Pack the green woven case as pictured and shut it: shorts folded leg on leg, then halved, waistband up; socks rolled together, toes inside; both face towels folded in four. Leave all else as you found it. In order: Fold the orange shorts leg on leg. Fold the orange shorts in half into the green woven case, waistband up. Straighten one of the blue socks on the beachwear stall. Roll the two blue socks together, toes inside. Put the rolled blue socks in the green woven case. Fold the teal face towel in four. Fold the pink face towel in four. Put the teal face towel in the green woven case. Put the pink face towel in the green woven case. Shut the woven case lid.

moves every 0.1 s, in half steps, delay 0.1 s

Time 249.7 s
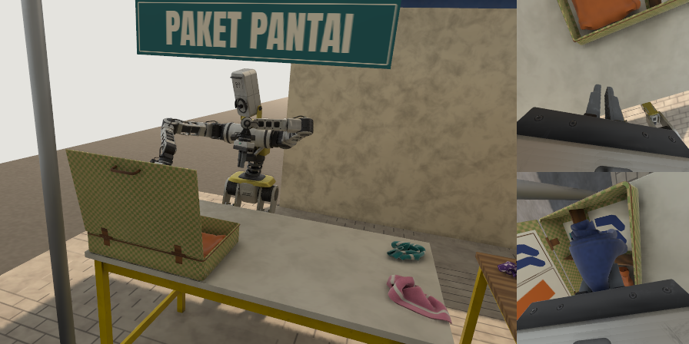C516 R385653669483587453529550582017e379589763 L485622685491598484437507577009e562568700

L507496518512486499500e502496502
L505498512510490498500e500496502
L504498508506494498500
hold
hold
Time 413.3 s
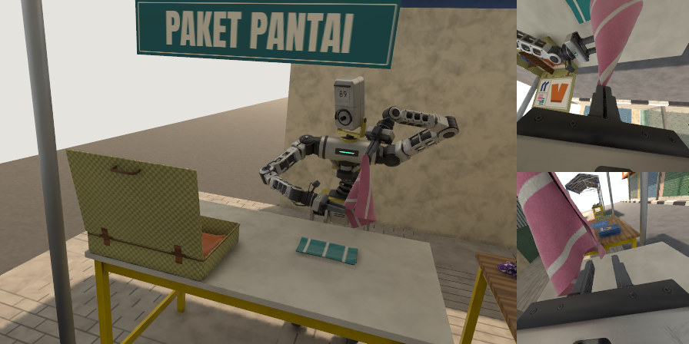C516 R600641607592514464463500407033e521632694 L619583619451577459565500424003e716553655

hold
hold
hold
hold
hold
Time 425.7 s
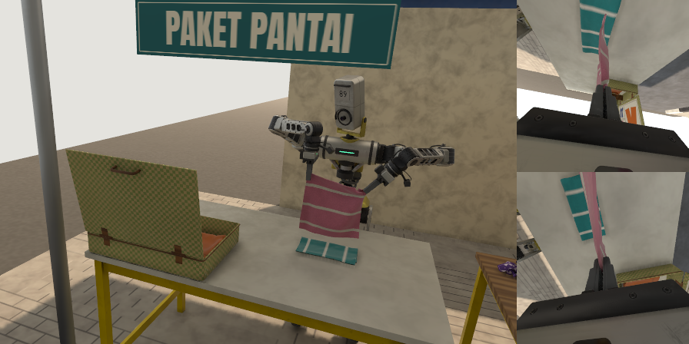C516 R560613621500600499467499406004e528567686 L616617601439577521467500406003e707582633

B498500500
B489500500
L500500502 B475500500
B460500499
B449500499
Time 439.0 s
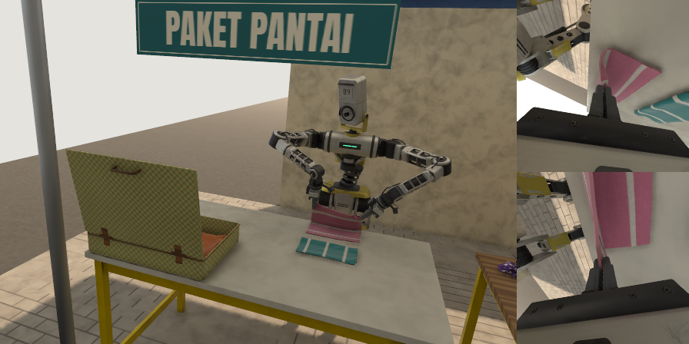C516 R583674691509596527469528409004e532593725 L641676672449576541468528409003e729604674

R489530469510500496500 L489532471510500496500
R491534474508500496500 L491536476510500496500
R491534476508500496500 L493534476510500494500e461518486
R491534478508500496500 L493530478508500494500
R491534478508500498500 L493528480506502494500
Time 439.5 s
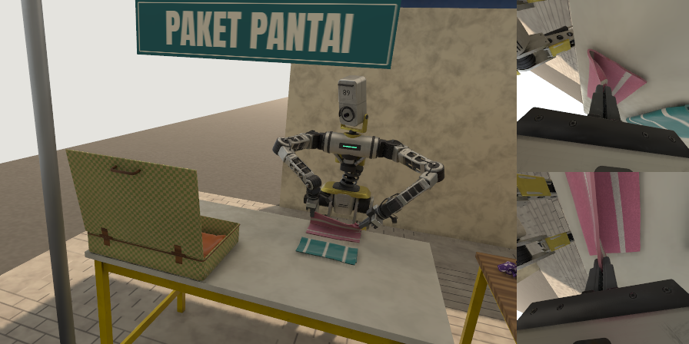C516 R581682684512593535470538412004e538601719 L638685665452573549469538413003e719610670

R493536480508500498500 L495530482506502492500
R495536480508500498500 L495528482506502492500
R495534484506500498500 L495526486504500494500
R495528486504500498500 L496520490504500496500
R496522490504500498500 L498516494504500496500
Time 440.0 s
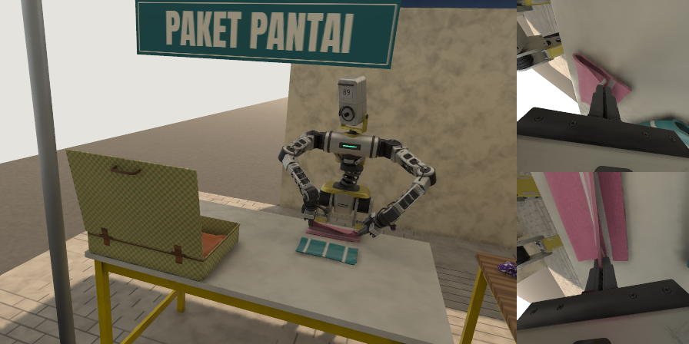C516 R579692678514589542471545416004e546610714 L636693660457573553470544415003e709615668

R498516494 L498512496
L498506498502502498500
R500502500
hold
hold
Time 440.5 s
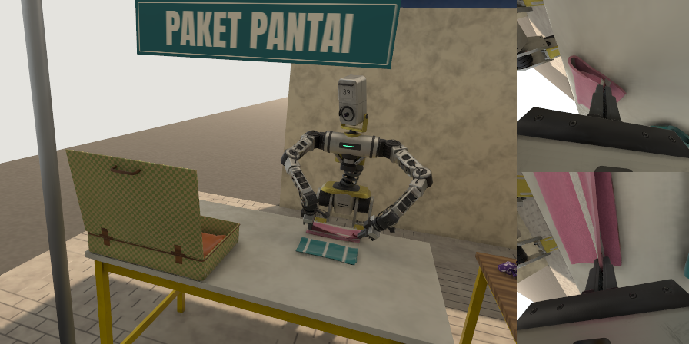C516 R578695677515588544471547416004e549614713 L636695659459572555470547417003e706617668

hold
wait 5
R500500500502500500514 L500498498500500500515
R500498500502500500531 L500498498500498500532
R500498500 L500498498
R500498498500502500500 L498498498
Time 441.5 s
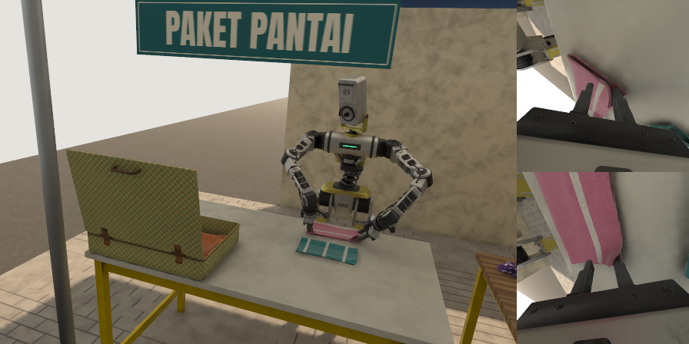C516 R578695677515588545471547417035e549614713 L636695659458572555471547417035e706617668

hold
R500500500
hold
hold
R498488496498500500503 L500488496498500500503
R496472492496500500508 L500474490496502500508
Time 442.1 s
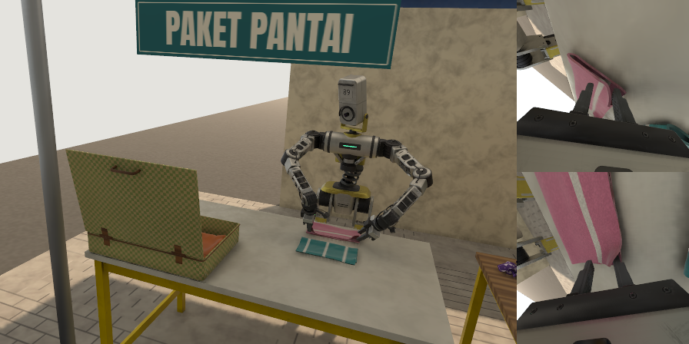C516 R578695677515588545470547417035e549614713 L636694658458572555471547417035e706617668

R495456486494500502500 L501458484492502500500
R495450484492500504504e486460503 L501452482490502500504
R497450488490502504500e482456505 L503452482486504499500
R498456494490508506500 L505456484484508497500
R498460496488514507500 L503460484478510497500e508458496
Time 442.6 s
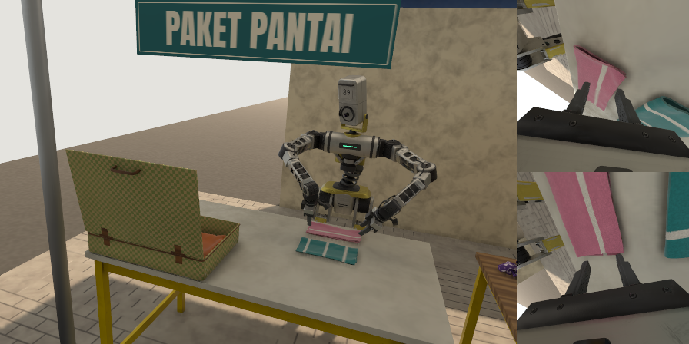C516 R577683674514592538468540414047e545605714 L636683654460578549469539413047e709610667

R500462494486518509504 L503462484474514499504e508454498
R502464496486522509500 L505466482472516499500
R502466496486522509500 L505466482472516499500
R504468498488520509500 L505468484472514497500
R504468498486520509505 L505468484472514497505
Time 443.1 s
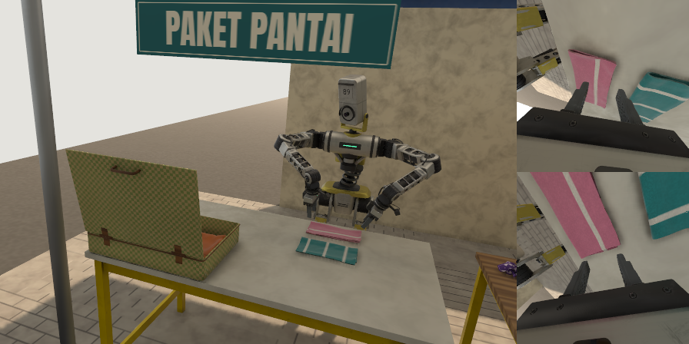C516 R577673672511597523450525417051e539595719 L637673650467588533458517411051e712599667

R506470500486522509500 L505472484472514499500
R506472502486522509500 L503474486472516499500
R508476504486520509500 L505476486472516497500
R508480506488520509504 L505478486472514497504
R508484506488518507500 L504482490476512499500
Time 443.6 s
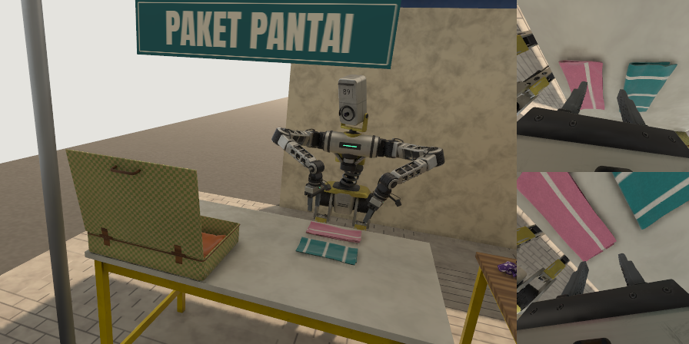C516 R579666673505600508433509426060e535587723 L638666646473595513446495416060e715591668

R508488506490516506500e500476508 L502486492480510499500
R506492506492512506500 L502492494484508497500e502484504
R506494504496508504500 L502494496488506497500e502482504
R504498502498504502500 L500496498494504500500
hold
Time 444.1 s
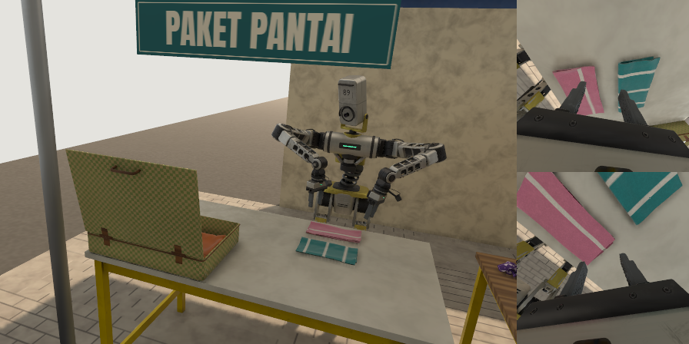C516 R581663674500600500424500435060e535582724 L639663644474597499439483422060e716586669

hold
hold
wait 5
R504500502500504500500 L494500496500494500500
R510502504500510500500 L486500491500486498500
R516504505500514500500 L477502487502478498500
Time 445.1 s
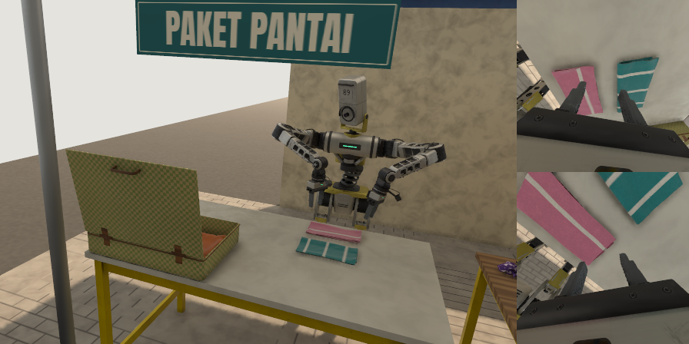C516 R582663675500600500423500436060e535582724 L638663643474597499441483421060e716586669

R518506505500518500500 L471502483502472498500
R522506507500520500500 L467502480502468498500
R522506507500520500500 L469504481502468498500
R522508505500520500500 L469504483502468498500
R522508505500520500500 L471506483500468498500
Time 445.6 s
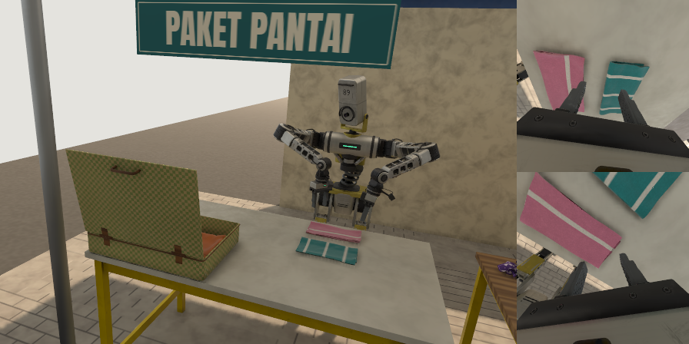C516 R587665676500600500413500450060e538582722 L630664639477597494464486408060e707585667

R520508505500520500500 L471506485500470498500
R518508505500520500500 L471506485502470498500
R520510505500520500500 L471506485502468498500
R520510503500520500500 L471506487502468498500
R518510503500520500500e512498491 L472506489502470498500
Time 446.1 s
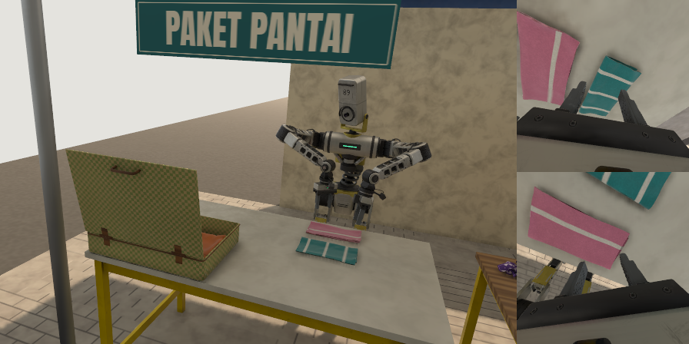C516 R592667678500600500405500468060e541583719 L622666634482598490493488401060e696585665

R518510503500520498500e514496491 L474508489500470498500
R518510501500520498500 L474508491500468498500
R516510501500520500500 L474508491502468498500
R516510499500518500500 L474508493502470498500
R516510499500518500500 L474510493500470500500e462500504
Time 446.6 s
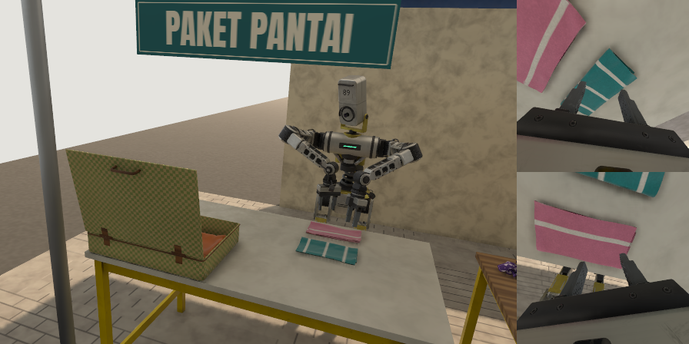C516 R597670678500600500401500486060e544583716 L615668632487598487522490403060e685587665

R516510499500516500500 L472510495498470504500
R516512499500514500500 L470508497498470508500
R518512497500514500500 L472510499498470508500
R518510497500514500500 L470510499496470508500
R518510497500514500500 L470512501496470508500
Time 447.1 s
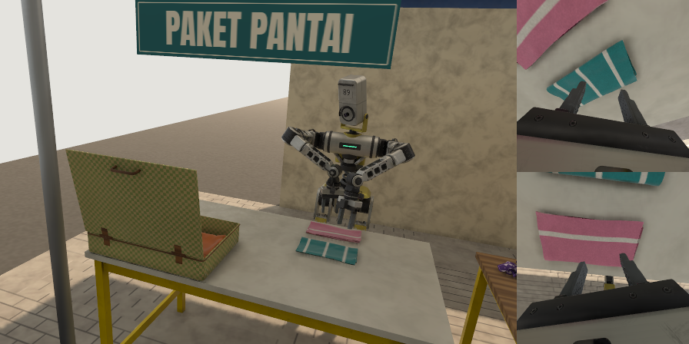C516 R601673677500600500400500501060e548584713 L608670631487598482549491413060e676588666

R518510497500514500500 L470514503496470508500
R518512497500514500500 L472514501496470508500
R516512497500514500500 L472516501496470510500
R516514497500514500500 L472518501498470510500
R514516499500514500500 L474520499498470508500
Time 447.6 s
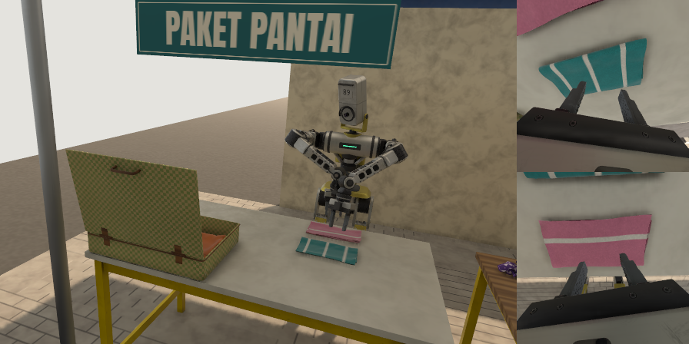C516 R606676676500600500401500514060e552586711 L600674631485596475572493431060e669589668

R512518499500512500500 L478520497498470508500e478524505
R510518496500514500500 L478522497496470508500e480528505
R510520496498514500500 L482526495496470508500
R508524498498514500500 L484528493496472508500
R506528500500512500500 L488530489496472508500
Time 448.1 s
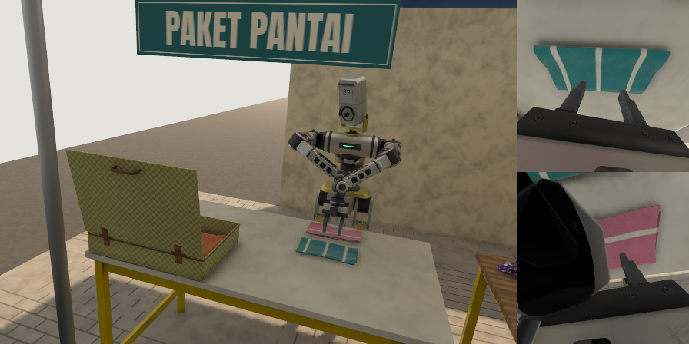C516 R609681676500600500404500527060e556589708 L594681630487594468589497454060e662595669

R504532500500512500500e506514496 L491534486498474508500e486540507
R502540500e510520494 L493540484e488548507
R500548500e510528494 L495546482500496502500e483548511
R500544500e508528494 L495542484e481546511
R500534500e506524496 L495532488
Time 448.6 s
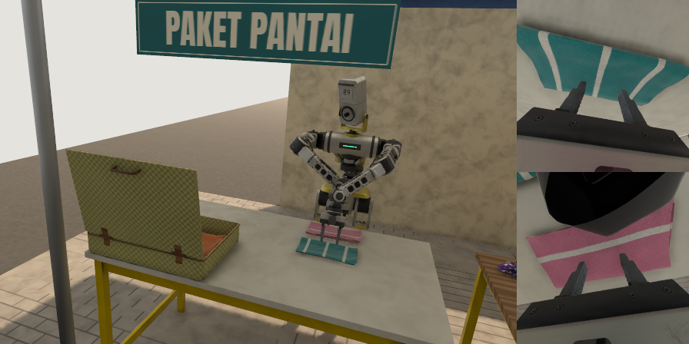C516 R610692676500600500406500533060e559595707 L592691626487593465594500467060e657606672

R500518500e504512498 L498516494498500500500
R500506500
L500500500
hold
hold
hold
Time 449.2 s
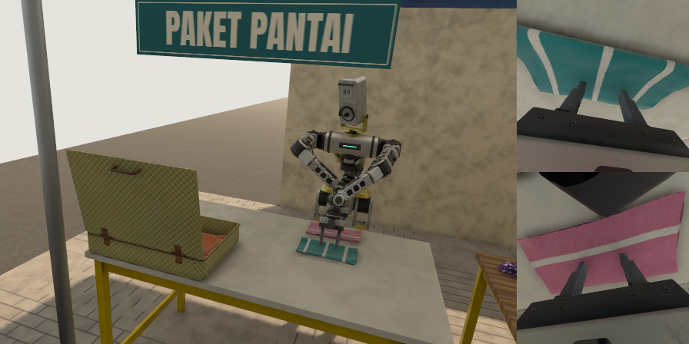C516 R610695676500600500406500533060e560598706 L591694625487593464594500467060e655611674

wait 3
R500504500 L498504500
R500506500 L496506500
R500508500 L494508500
R500508500 L496508500
L498506500
hold
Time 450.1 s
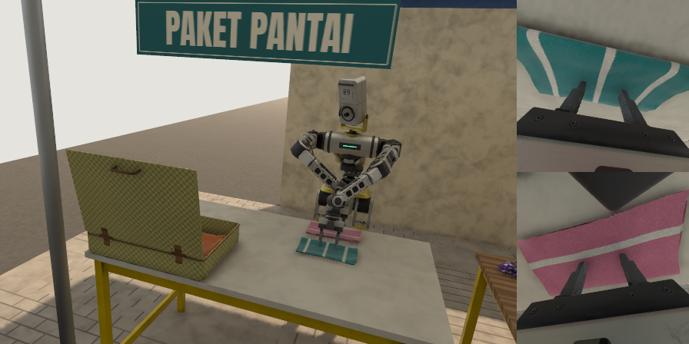C516 R610697676500600500406500533060e560599706 L590696625487593465594500467060e654612675

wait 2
R500502500 L500502500
R500504500 L498504498
R500506500 L498504498
R500506500 L500504498
R500506500
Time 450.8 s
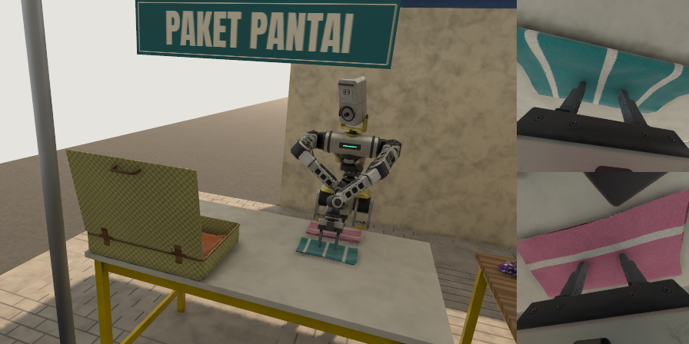C516 R610697676500600500406500533060e560600706 L590697625487593465594500467060e653614676

R500506500 L500502498
R500508500
R500508500500500498490 L498504500500500500490
R500508500500500498490 L500506498500500500490
L500506498
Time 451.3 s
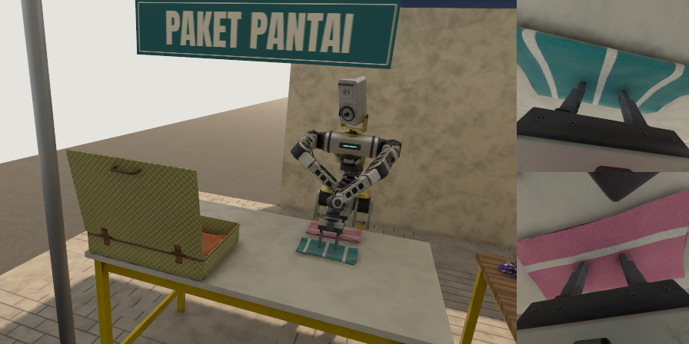C516 R610699676500600500406500533050e560601706 L590697624487593464594500467054e653614676

R500506500502500500504 L498506498500500500504
R500506500502500500496 L498506498500500500496
L498506498
hold
hold
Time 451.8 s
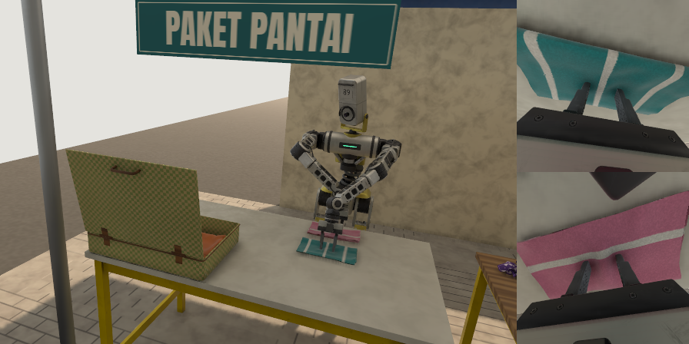C516 R610699676501600500406500533046e560602706 L590698624487593464594500467046e652616677

R500508502500500500491 L500506500502500500492
hold
R500506502500502500494 L500506500500500500494
hold
R498508500502500500493 L500506500500500500492
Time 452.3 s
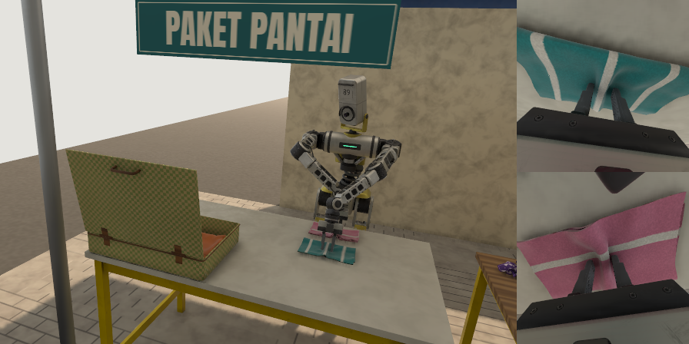C516 R610699676500600500406501533032e560601706 L590698624487593464594500467032e652616677

hold
R498508500500500500492 L500506500502500500494
hold
R498506502500500500493 L500508500500500498492
hold
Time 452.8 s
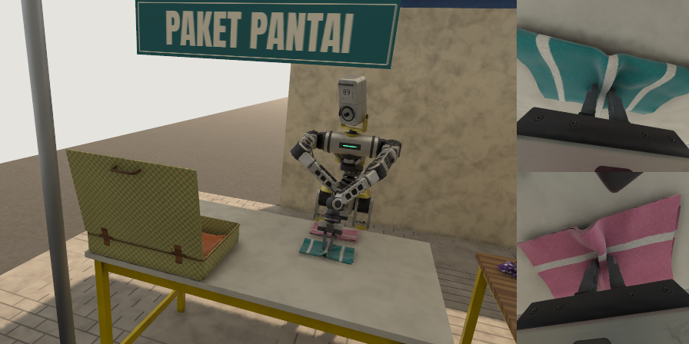C516 R610699676501600500406501533019e560602706 L590698624487593465594500467019e652616677

R500508500502500500493 L502506500500500500493
R500508500502500500493 L502508500502500500493
R500508500500500500495 L502508500502500500495
R500506502500500500495 L502508500502500500495
L502508500500500500495
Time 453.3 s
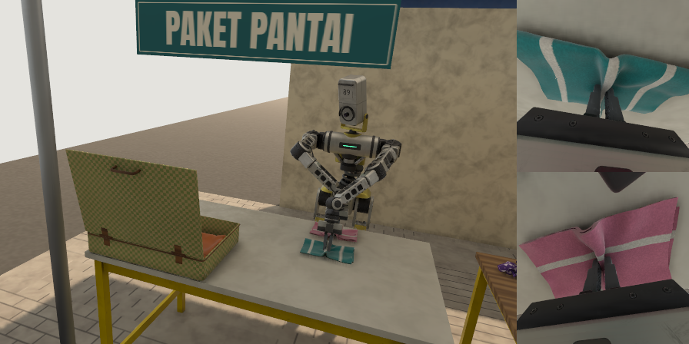C516 R610699676500600500406500533008e560602706 L589698624487593464594500467010e651616678

hold
R500508500
hold
hold
hold
R500498502 L502500500
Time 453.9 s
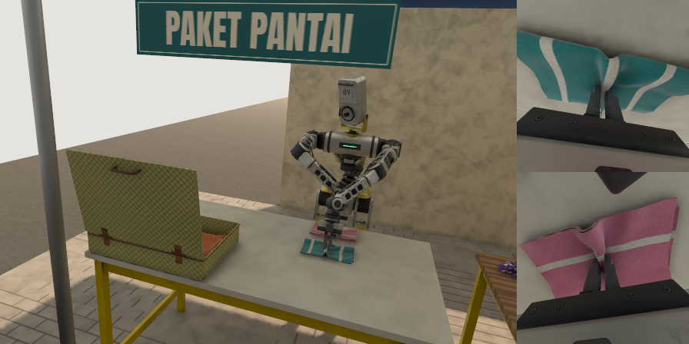C516 R610699676500600500406500533008e560602706 L589698624487592464594500467009e652616677

R500486502 L504490500
R500472500 L504476500502498498500
R500460500 L502462502
R500454498 L500456502
R500456500 L502456500
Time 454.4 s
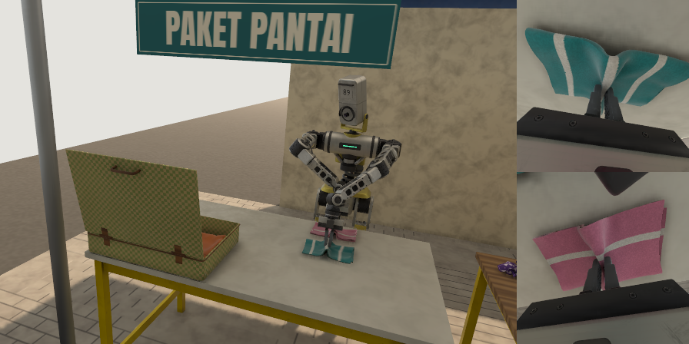C516 R610692676500600500406500533008e559598707 L590692624488593465594499467008e653612675

R500456500 L502458502
R500456500e498466504 L502458502
R500456500e496466506 L502456502
R500456500 L504456500502500500500
R496456500 L506458500
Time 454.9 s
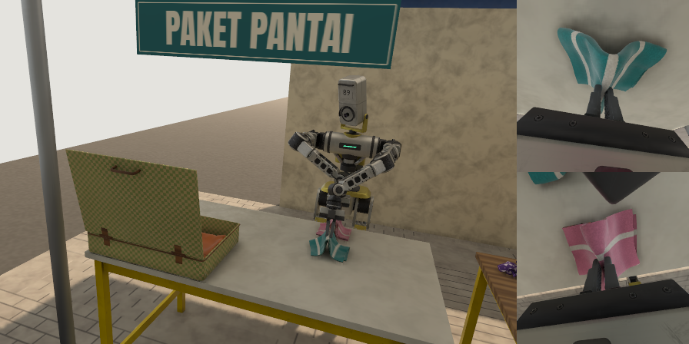C516 R610680676500600500406500533008e557590708 L590680624488593465595500467008e657603672

R494456502 L506458500
R490456502 L508456500
R488456501 L510456500
R488458503 L510458500
R488458503 L510458500
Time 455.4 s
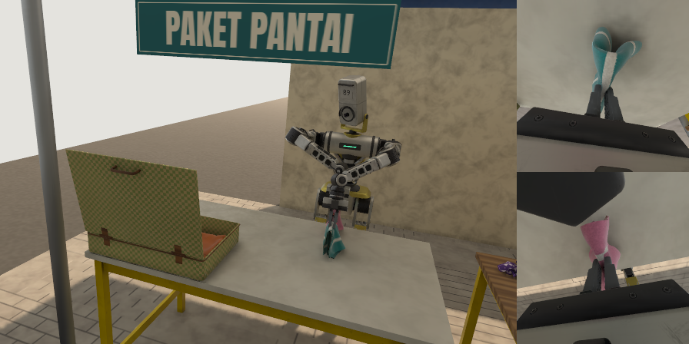C516 R608668676500600500406500533008e553583711 L593669624488593465594500467008e661594670

R486464503 L512462501
R488468503e491478512 L510468498
R490476502 L508476498
R494484502 L506484500
L504492500
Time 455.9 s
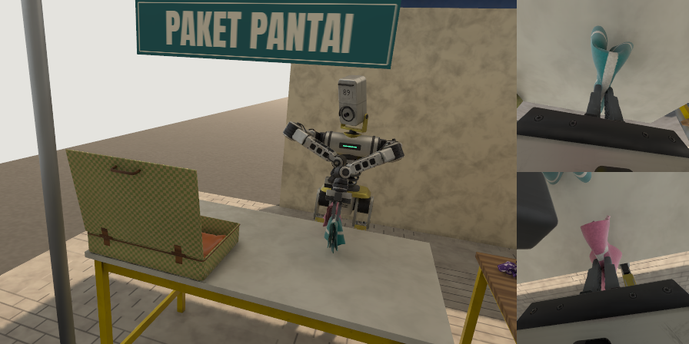C516 R604660677500600500406500533008e549578715 L595660624488593465594500467008e665588669

R500498500 L500496500
hold
R500500500500502500500
hold
hold
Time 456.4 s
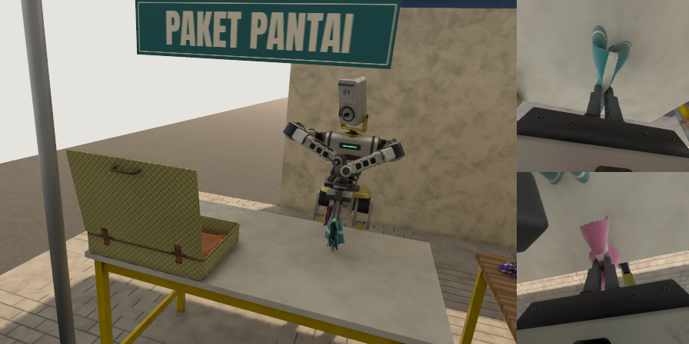C516 R604659677500600500406500534008e549577715 L595659624488593465595500467008e666587669

hold
hold
hold
hold
hold
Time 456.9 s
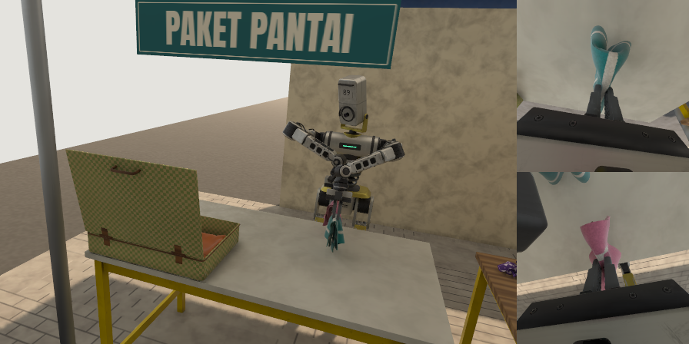C516 R604659677500600500406500534008e549577715 L595659624488593465595500467008e666587669

hold
hold
hold
hold
hold
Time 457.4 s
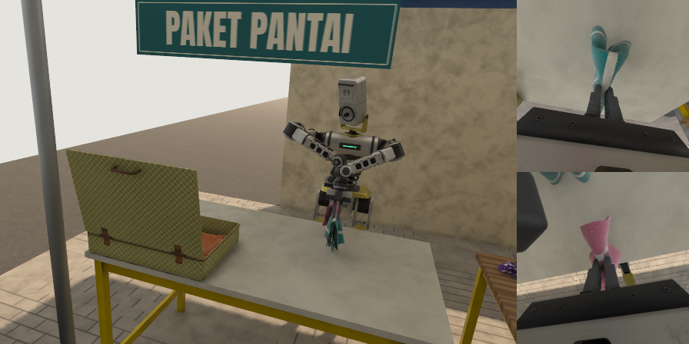C516 R604659677500600500406500534008e549577715 L595659624488593465595500467008e666587669

hold
hold
hold
hold
hold
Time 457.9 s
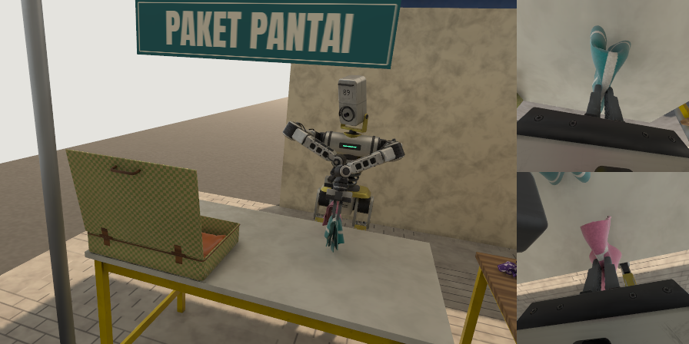C516 R604659677500600500406500534008e549577715 L595659624488593465595500467008e666587669

hold
hold
hold
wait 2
R494494504500504500500 L508496506500504500500
R488488507500510500500 L517488513500510500500
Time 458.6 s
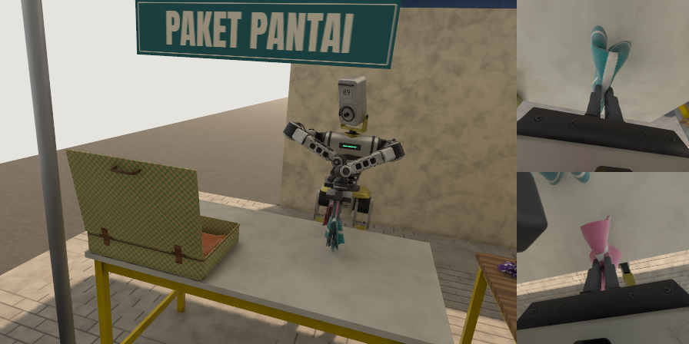C516 R604659677500600500406500534008e549577715 L595659624488593465595500467008e666587669

R483480511500516500500 L529480519500518500500
R479476515502520500500 L537478526500522500500
R477476517502522500500 L541476530502524500500
R475476517500522502500 L539474532502524500500
R475476517500522502500 L539474530502524500500e556472501
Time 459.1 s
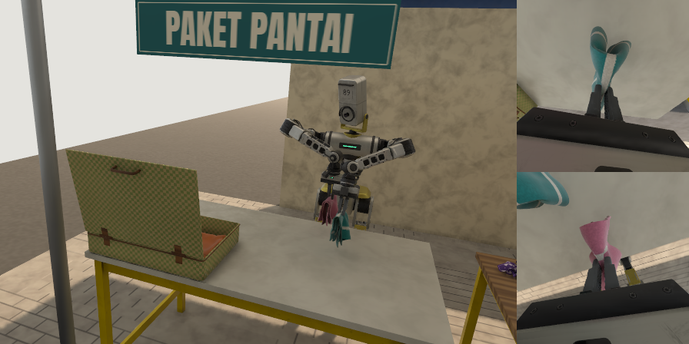C516 R600654680501600501412500547008e544574719 L603654630483593468588500453008e679581667

R477474517500524500500 L539476530502526498500
R477474517500524500500 L539476530502526498500
R475476517500522500500e485478527 L539476530500524500500
R475476515502522500500 L541476530500524500500
R477474517502522500500 L541474530500524500500
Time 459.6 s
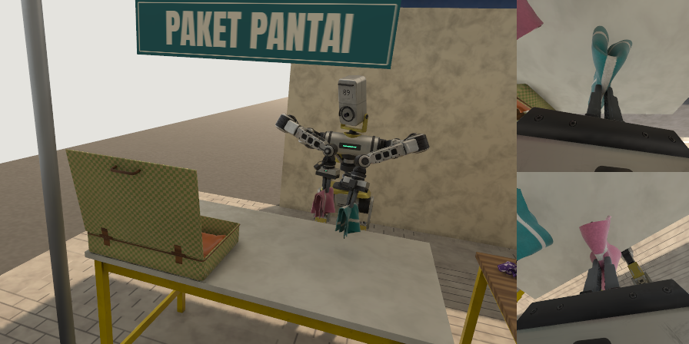C516 R593648685500600500423500564007e539569727 L614648638476593473575500434007e694575668

R477474517500522502500 L541476530502524498500
R477476517500524502500 L539476530502524498500
R475476515500524500500 L539476530502526500500
R475474515500522500500 L541476530502526500500
R477474517500522500500 L541476530500524498500
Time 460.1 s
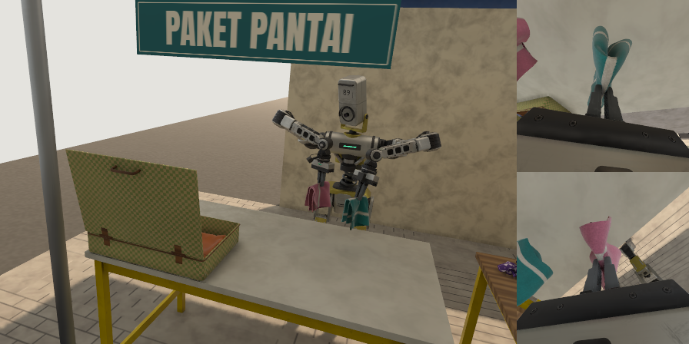C516 R587641689500600500438500578007e535565734 L625641646471593479558500419007e710573671

R477476517500522500500 L539474530500524498500
R475476517502522500500 L539476530502524500500
R475476515500522500500 L539476530502524500500e547500522
R479478515500520502500 L537478526500522498500e541496522
R483482513500518502500 L531482521500520498500
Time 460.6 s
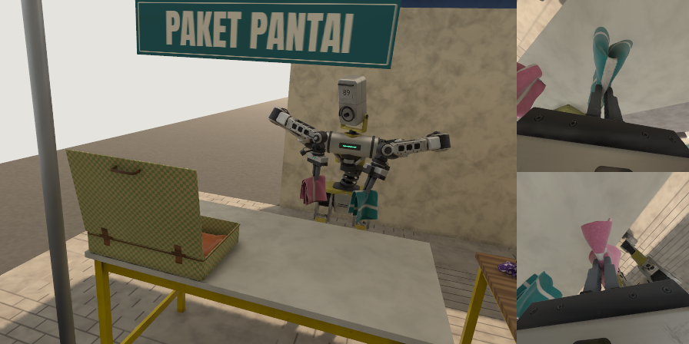C516 R580634693500600500455500589007e530563743 L635634654468594486539500408007e723574676

R488486509500514500500 L521488517502514500500
R490490506500510500500 L516492511502510500500
L508494506
hold
L500500500500502500500
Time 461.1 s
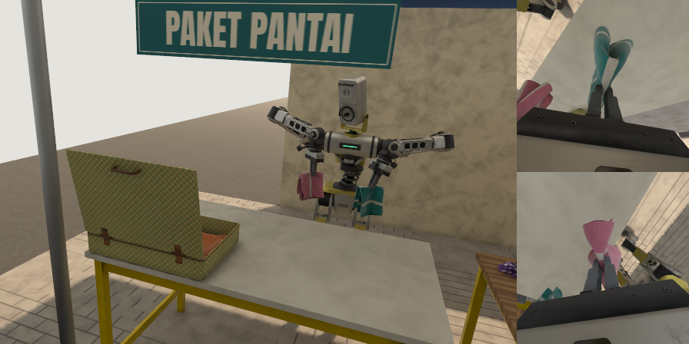C516 R577631696500600500464500593007e528562747 L641631658467594491528500404007e729574679

R500498500500502500500
hold
hold
hold
hold
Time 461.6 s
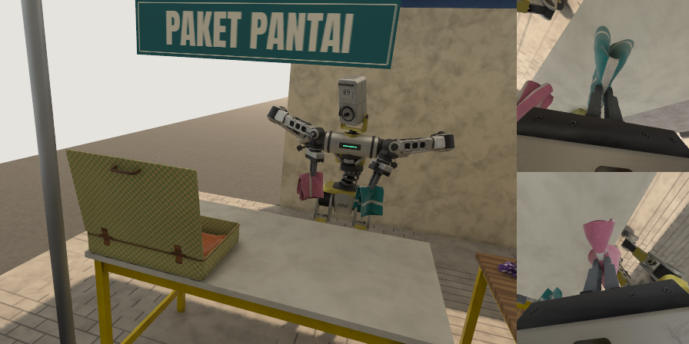C516 R577631696500600500464500593007e528562747 L641631658467594491527500404007e730574679

hold
hold
hold
hold
hold
hold
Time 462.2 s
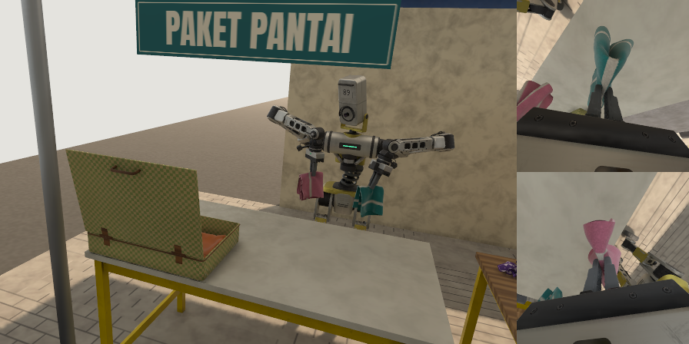C516 R577631696500600500464500593007e528562747 L641631658467594491527500404007e729574679

hold
hold
hold
hold
hold
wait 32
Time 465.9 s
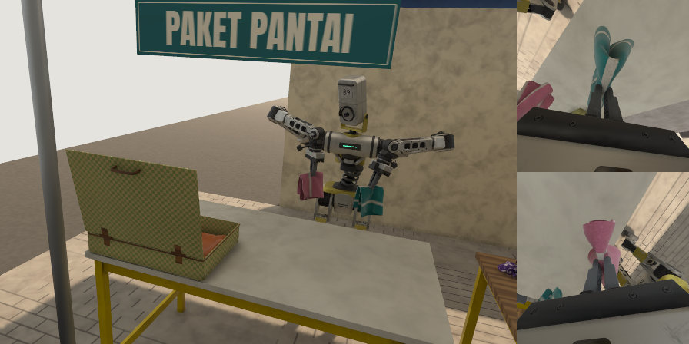C516 R577631696500600500464500593007e528562747 L641631658467594491527500404007e729574679

hold
hold
hold
hold
hold
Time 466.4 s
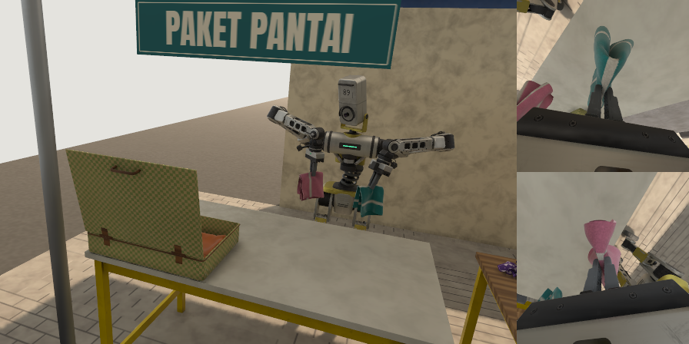C516 R577631696500600500464500593007e528562747 L641631658467594491527500404007e729574679

hold
hold
hold
hold
hold
hold
